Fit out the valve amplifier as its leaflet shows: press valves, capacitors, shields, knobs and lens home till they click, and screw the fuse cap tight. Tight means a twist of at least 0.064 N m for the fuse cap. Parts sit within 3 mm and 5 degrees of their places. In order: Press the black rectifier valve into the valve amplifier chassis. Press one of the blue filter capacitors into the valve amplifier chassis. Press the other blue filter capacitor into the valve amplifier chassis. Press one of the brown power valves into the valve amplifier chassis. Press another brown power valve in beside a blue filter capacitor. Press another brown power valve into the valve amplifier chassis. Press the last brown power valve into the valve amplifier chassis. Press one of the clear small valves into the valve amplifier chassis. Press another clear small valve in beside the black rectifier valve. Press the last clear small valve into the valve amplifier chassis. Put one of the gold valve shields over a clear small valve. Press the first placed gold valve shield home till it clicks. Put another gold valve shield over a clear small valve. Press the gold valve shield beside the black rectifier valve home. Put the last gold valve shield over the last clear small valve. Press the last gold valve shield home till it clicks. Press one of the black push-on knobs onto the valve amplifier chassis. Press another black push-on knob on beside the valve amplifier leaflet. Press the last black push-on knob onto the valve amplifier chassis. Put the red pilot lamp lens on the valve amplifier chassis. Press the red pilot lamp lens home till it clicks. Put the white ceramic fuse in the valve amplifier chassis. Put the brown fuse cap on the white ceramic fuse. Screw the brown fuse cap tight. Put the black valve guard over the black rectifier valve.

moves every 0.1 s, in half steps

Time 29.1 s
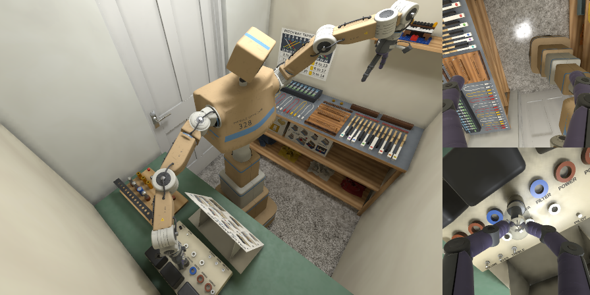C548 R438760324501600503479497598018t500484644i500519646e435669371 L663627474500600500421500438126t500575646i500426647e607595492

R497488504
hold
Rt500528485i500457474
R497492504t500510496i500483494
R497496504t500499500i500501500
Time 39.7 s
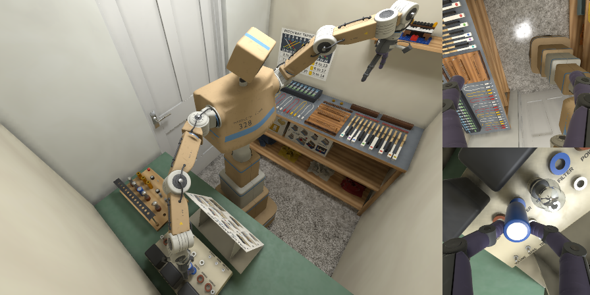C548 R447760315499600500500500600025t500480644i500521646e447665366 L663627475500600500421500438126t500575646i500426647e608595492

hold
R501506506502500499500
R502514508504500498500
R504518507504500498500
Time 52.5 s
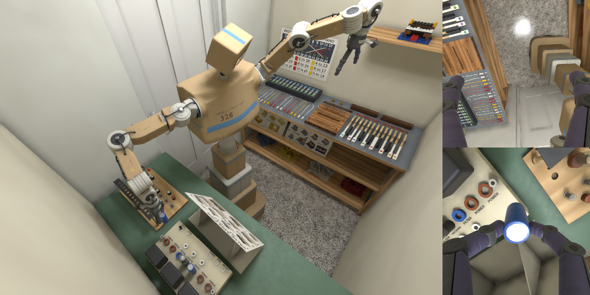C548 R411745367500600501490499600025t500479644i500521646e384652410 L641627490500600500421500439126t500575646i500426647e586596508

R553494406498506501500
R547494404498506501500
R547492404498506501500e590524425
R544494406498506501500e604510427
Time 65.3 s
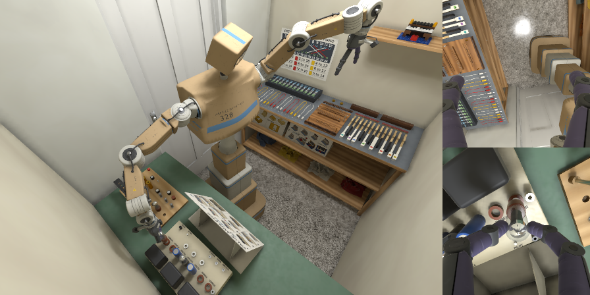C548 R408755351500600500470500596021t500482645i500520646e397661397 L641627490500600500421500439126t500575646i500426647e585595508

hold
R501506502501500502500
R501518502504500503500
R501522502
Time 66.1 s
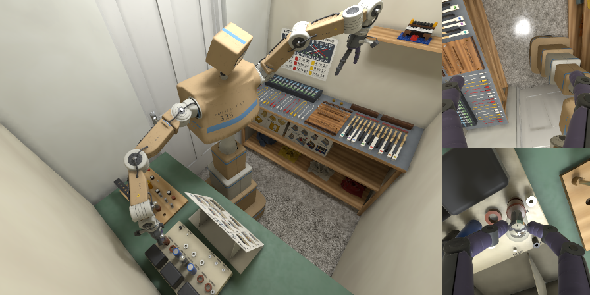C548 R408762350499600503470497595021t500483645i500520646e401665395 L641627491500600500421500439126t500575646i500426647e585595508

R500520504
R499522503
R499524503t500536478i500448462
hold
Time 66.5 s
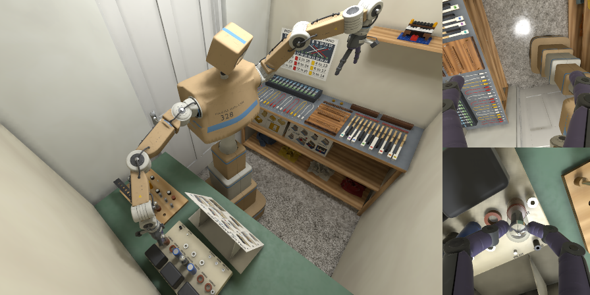C548 R409763350499600503471497596021t500483644i500521646e403667394 L641627491500600500421500439126t500575646i500426647e585596508

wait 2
R500510504t500520491i500469486
R500504504t500499500i500499501
R500500504t500498500i500501500
R500496504t500496500i500503500
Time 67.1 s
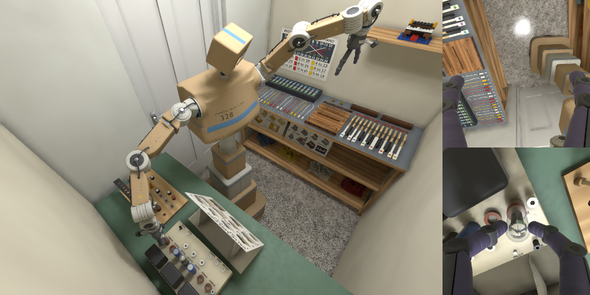C548 R409764350499600503470497595025t500481645i500523647e402667394 L641627490500600500421500439126t500575646i500426647e586596508

Rt500493501i500505500
Rt500491501i500506500
Rt500494501i500504500
hold
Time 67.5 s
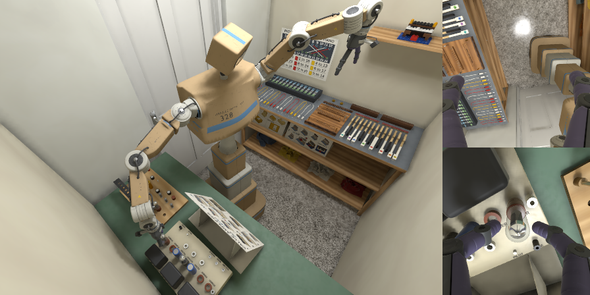C548 R408763350499600503470497595039t500472646i500528646e402666395 L641627490500600500421500439126t500575646i500426647e585595508

hold
hold
R501480502
R500462504
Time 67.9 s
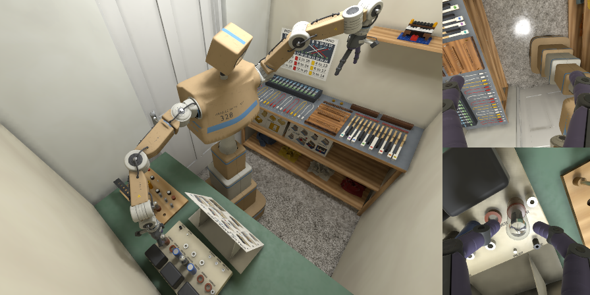C548 R409761350499600503470497595040t500472646i500529646e402666395 L641627490500600500421500439126t500575646i500426647e585595508

R492436515
R480424531
R459446557
R441478582500502500500
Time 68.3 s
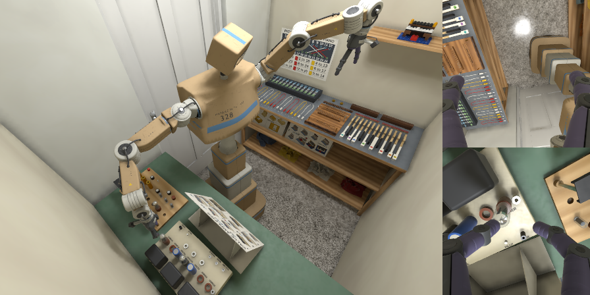C548 R403750358498600502470497595040t500472646i500529646e392658401 L641627490500600500421500439126t500575646i500426647e585595508

R431500594
R430504596e449458567
R432506595e456462567
R433508597i500499500
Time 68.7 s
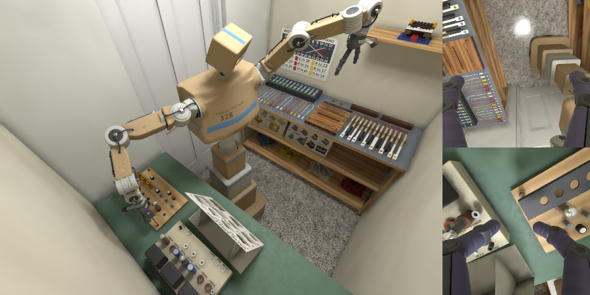C548 R388752377498600502471498596040t500472646i500529646e381649416 L641627490500600500421500439126t500575646i500426647e586596508

R432508595499500498500
R430506596
R431506594499502498500e480472562
R431506594e484478560
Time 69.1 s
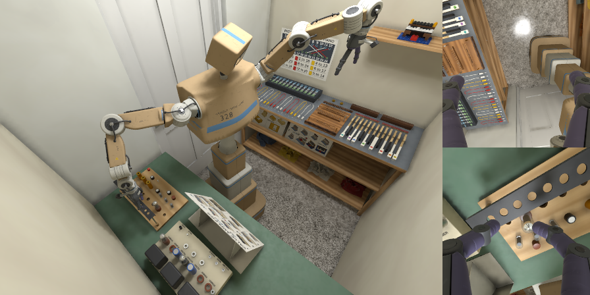C548 R373754396499600502472498596039t500472646i500528646e375641429 L641627490500600500421500439126t500575646i500426647e586596508

R430506596e486484556
R432506595e489486553
R431508594497500499500
R431508594
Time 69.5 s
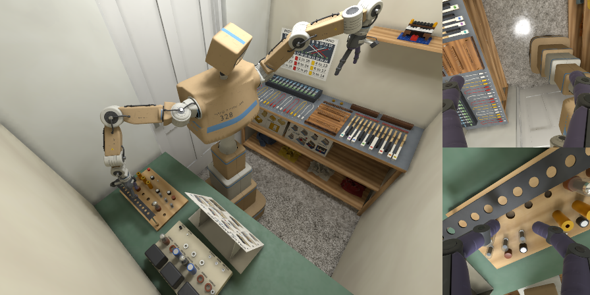C548 R359756415500600501472499596039t500472646i500528646e373639440 L641627490500600500421500439126t500575646i500426647e586596508

R429506595
R433506593500502500500
R432508595e493516548
R433508593
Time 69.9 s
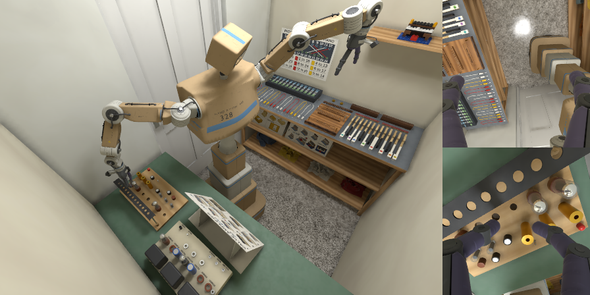C548 R345758434500600501473499596039t500472646i500528646e371640449 L641627490500600500421500439126t500575646i500426647e586596508

R432512591498500501500e493536553
R436518582e496552563
R454528564e498562557
R471534544e499568538
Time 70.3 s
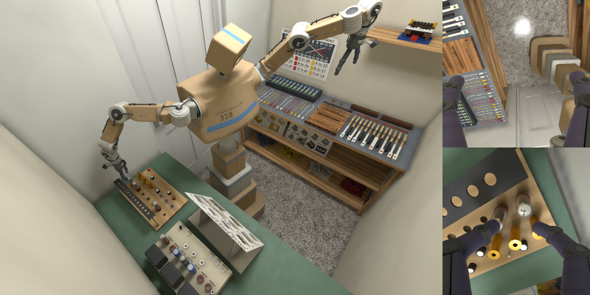C548 R333764449500600500473500596039t500472646i500528646e370650461 L640627491500600500421500439126t500575646i500426647e586596508

R485530523e501554520
R497522508e499536507
R501510502
hold
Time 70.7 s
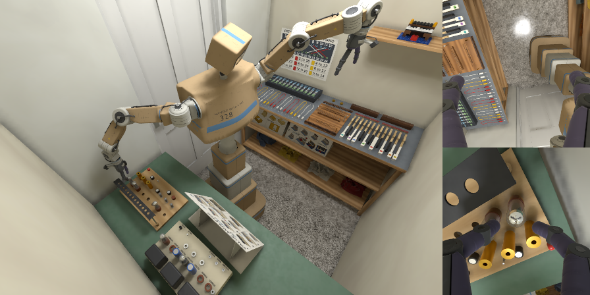C548 R332768450500600500473500596039t500472646i500528646e371658464 L640627490500600500421500439126t500575646i500426647e586596508

R501496502
hold
R501498502
R499508503
R500518500
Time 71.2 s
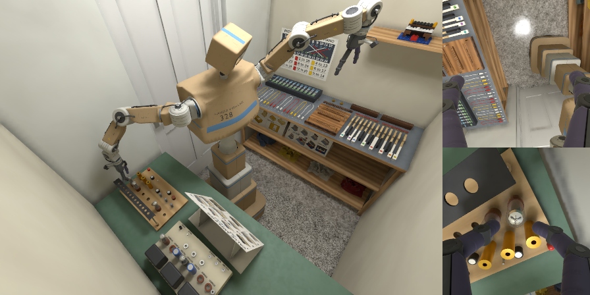C548 R331769450500600500473500596039t500472646i500528646e371659464 L641627491500600500421500439126t500575646i500426647e586596508

R500528500
R501530502t500505500i500496500
R502524504
R502514504500500500500t500505500i500496500
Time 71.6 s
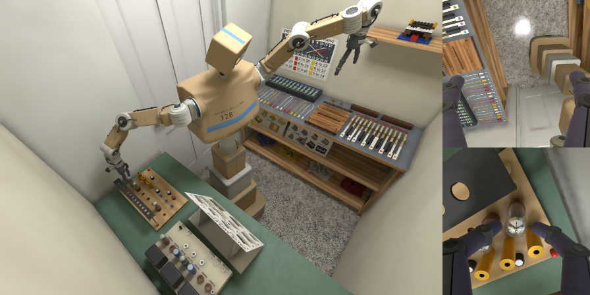C548 R331775450500600500473500596033t500475646i500525646e371667463 L640627490500600500421500439126t500575646i500426647e586596508

Rt500504500i500496500
R503500501t500504500i500496500
Rt500504500i500496500
Rt500501500i500499500
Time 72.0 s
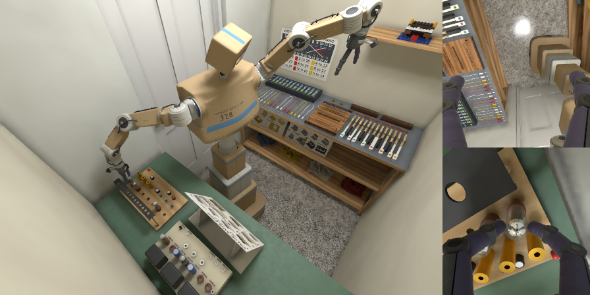C548 R332776450500600500473500596026t500479646i500522647e372668463 L641627491500600500421500439126t500575646i500426647e586596508

Rt500515494i500478491
Rt500529485i500459476
R499494503t500537477i500449463
R499482503
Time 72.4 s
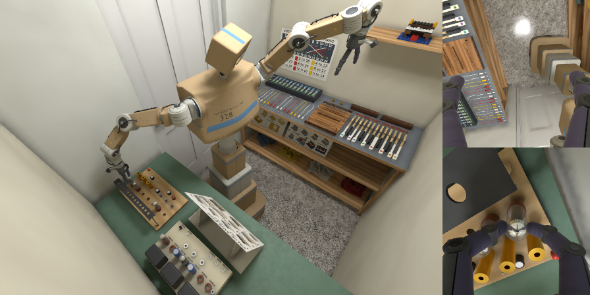C548 R331775450500600500473500596021t500482645i500520645e372668463 L640627490500600500421500439126t500575646i500426647e586596508

R501466502t500536478
R501438502i500449464
R502412504e497430529
R502402504e501426529
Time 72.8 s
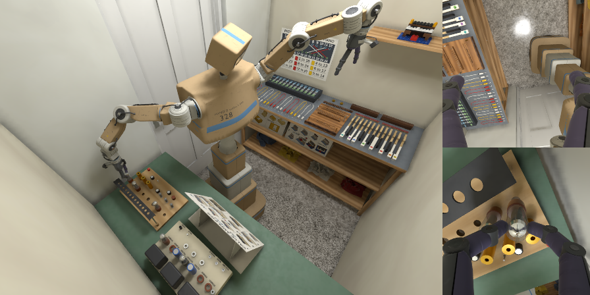C548 R331762450499600500473500596021t500482644i500520645e371658467 L641627491500600500421500439126t500575646i500426647e586596508

R501402502
R501418502
R501434502
R501454502
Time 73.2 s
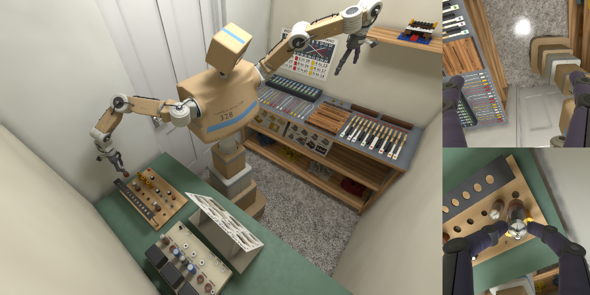C548 R331746450499600500473500596021t500482644i500520645e372644470 L641627491500600500421500439126t500575646i500426647e586596508

R503472501
R501486502
hold
hold
hold
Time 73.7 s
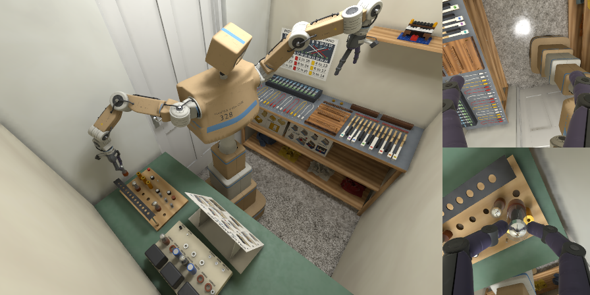C548 R331744450500600500473500596021t500482644i500520645e373642471 L640627491500600500421500439126t500575646i500426647e586596508

B502500500
B509502500
B518504500
R506494499 B527505500
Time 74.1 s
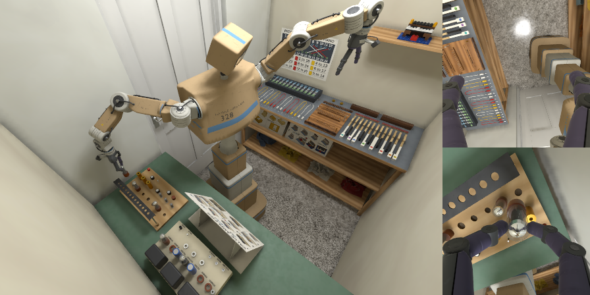C548 R333744448500600500473500596021t500482644i500520645e376642468 L642626489501600500421500439126t500575646i500426647e589596506

B536506500
B543508500
B546509500
B550509500
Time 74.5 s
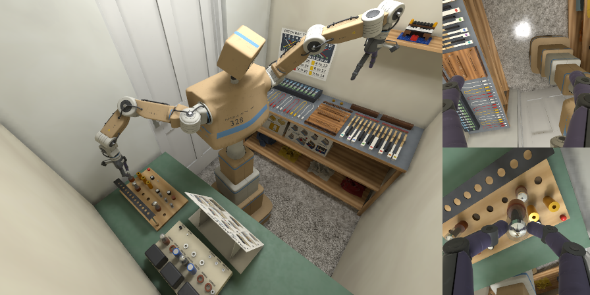C548 R347744436500600500473500596021t500482644i500520645e388642457 L656627477500600500421500439126t500575646i500426647e601596494

B550509500
B549509500
B545508500
B537507500
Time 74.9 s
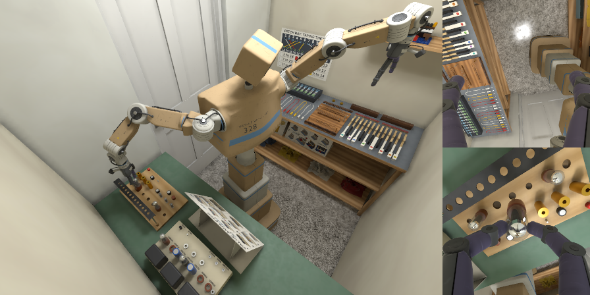C548 R362744423500600500473500596021t500482644i500520645e403642444 L671627463500600500421500439126t500575646i500426647e616596481

B530506500
B521504500
B510502500
hold
